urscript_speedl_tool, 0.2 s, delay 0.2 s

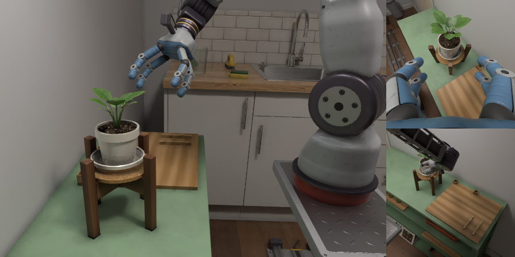R -80 164 721, -39 68 -62, -85 -1 52, 104, tips 19 -60 146, 18 60 147, -18 60 147, -18 -60 147. Camera 451, 1 36 93, 100 -3 0

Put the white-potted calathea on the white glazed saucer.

halt
